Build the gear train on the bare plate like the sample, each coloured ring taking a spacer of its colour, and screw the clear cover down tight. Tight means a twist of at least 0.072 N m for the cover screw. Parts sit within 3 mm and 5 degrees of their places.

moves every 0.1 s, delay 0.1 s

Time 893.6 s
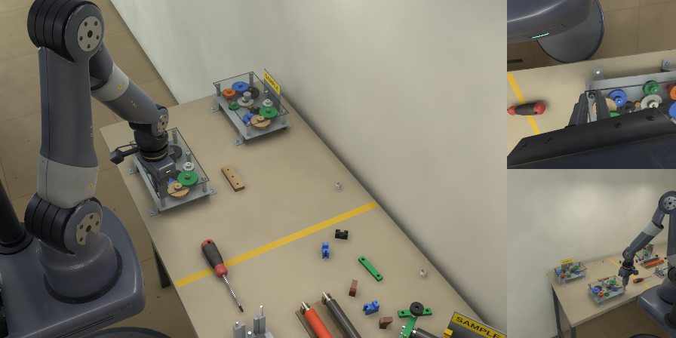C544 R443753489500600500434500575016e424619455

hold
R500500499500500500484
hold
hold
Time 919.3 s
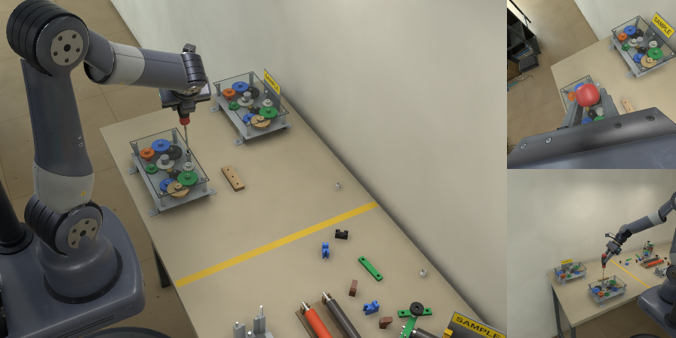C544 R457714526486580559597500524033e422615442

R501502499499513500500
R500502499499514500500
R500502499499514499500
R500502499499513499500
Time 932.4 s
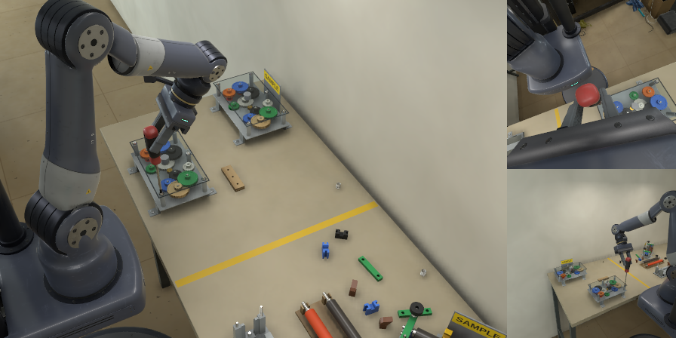C544 R442714489443580480467500595033e429618450

R499502500500514500500
R499502500500514500500
R499502500500514500500
R499502500500514500500
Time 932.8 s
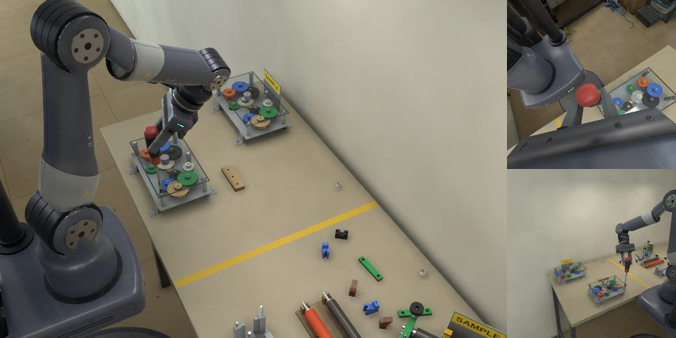C544 R442714490440580493488500599033e428617446

R499502500500514500500
R500502500500513500500
R500502500500514500500
R500502500500514500500
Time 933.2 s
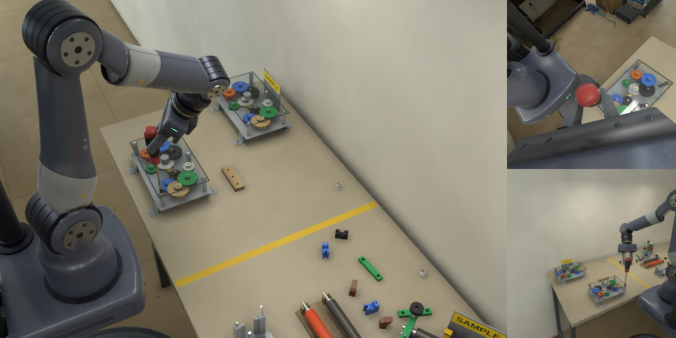C544 R442714490440580505509500600033e426616443

R499502500500514500500
R500501500500514500500
R500501500500514500500
R500501500500514500500
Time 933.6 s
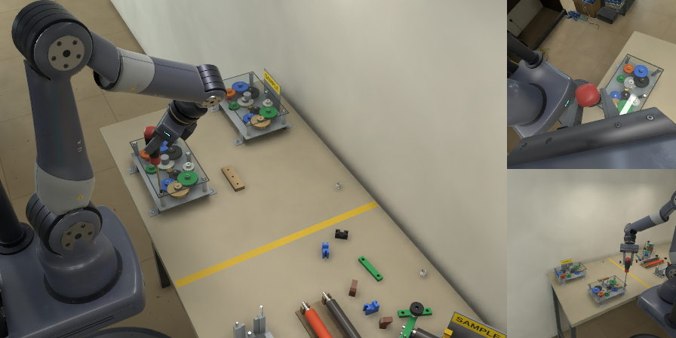C544 R443714490443580518530500596033e423615439

R500501501500514500500
R500501501500513500500
R500501501500514500500
R500501500500514500500
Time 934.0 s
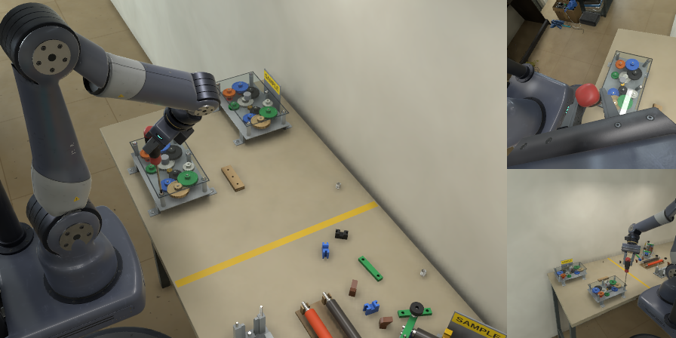C544 R443714490447580529548500588033e420615435

R500501500500510500500
R500501500500507500500
R500501500500505500500
R500500500500499500500
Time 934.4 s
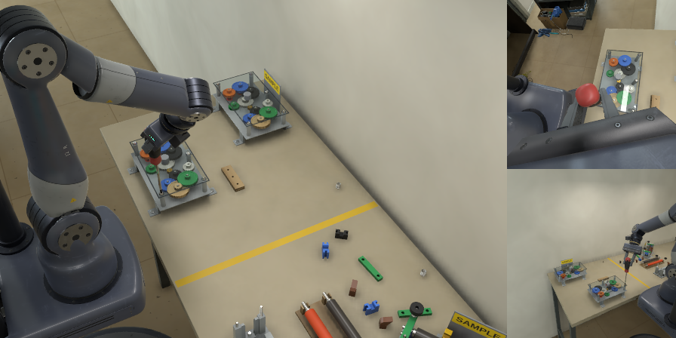C544 R443714490453580536561500579033e416614432

hold
hold
hold
hold
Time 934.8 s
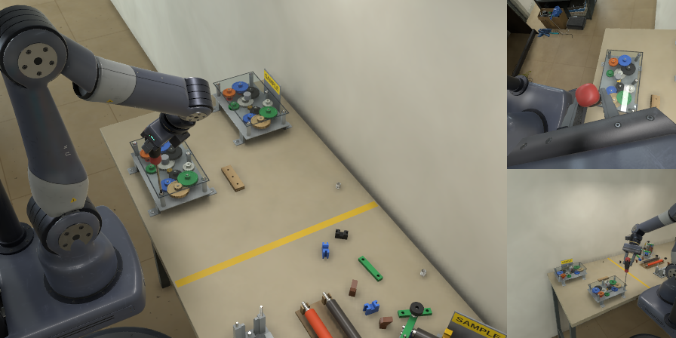C544 R443714490452580536560500580033e416614433

R500499499500497500500
R500496499500494500500
R500487499
R500480497499499500500
R502489489489503500500
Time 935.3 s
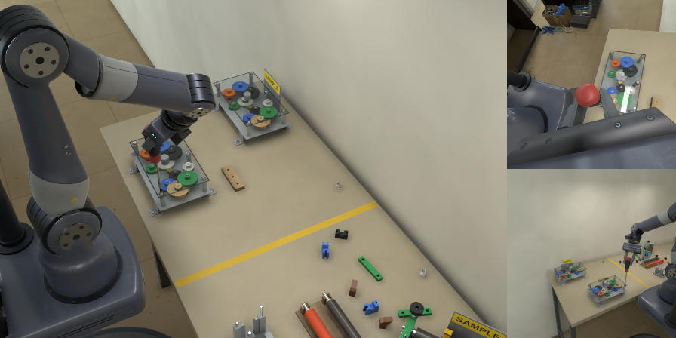C544 R443712490451580533556501583033e416614432

R505505481479506500500
R508521473472507499500
R510530467468508497500
R512532465467508494500
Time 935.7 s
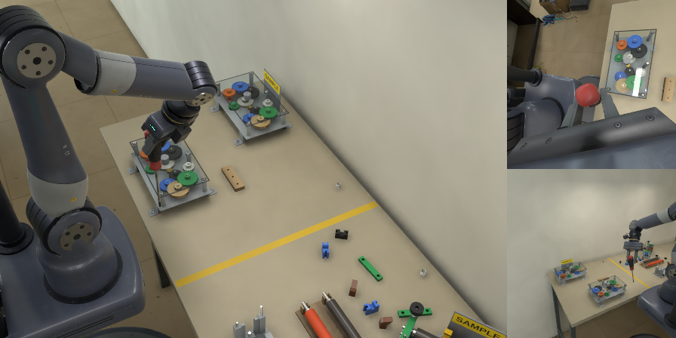C544 R445713483453587513562522575033e417614433

R514532464467507490500
R517532464468505486500
R520531464469504484500
R523531466471503480500
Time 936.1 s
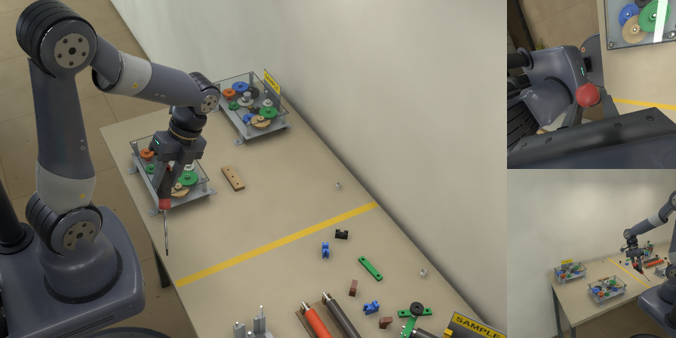C544 R451727467464590473574544550033e426616443

R527531469474500476500
R531532474478496474500
R533535480481494472500
R534541489487491470500
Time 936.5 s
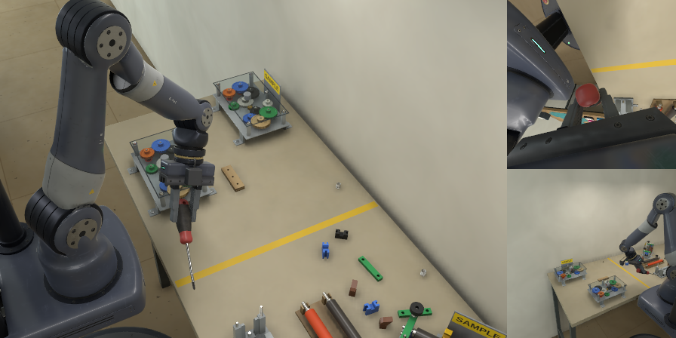C544 R463741454493579439588533533033e436623457

R532547497493488472500
R521546501497490481500
R510541501499494490500
R503529500
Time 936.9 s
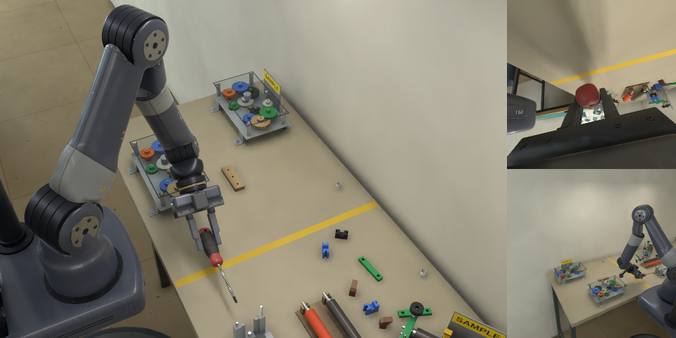C544 R475761452530566431590504543033e447639479

R500517500501499499500
R500508499
hold
hold
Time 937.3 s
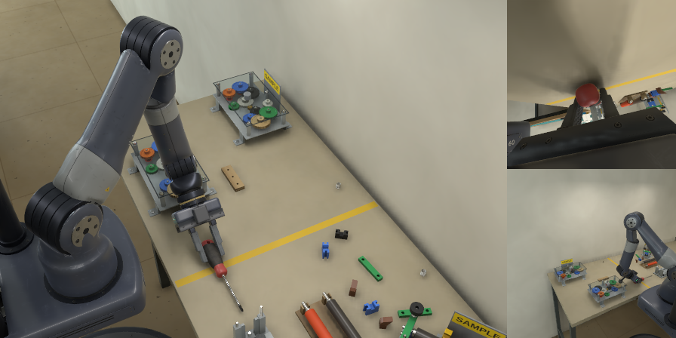C544 R476770452534565432589500545033e451648486

R499499499500500500515
hold
hold
R500500499
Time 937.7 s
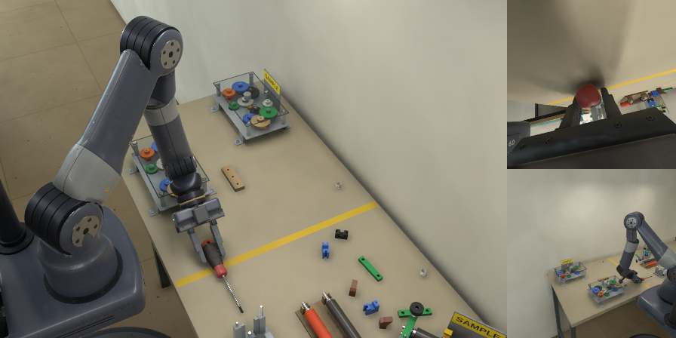C544 R476770452534565432589500545042e451647486

hold
hold
R500493499
R500485499
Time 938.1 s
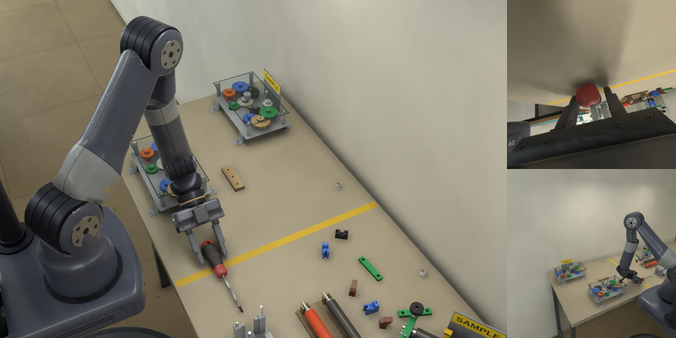C544 R476770452534565432589500545048e451648486

R500477499502500501500
R500471500505500503512
R500468500509500505500
R501467500513500507500
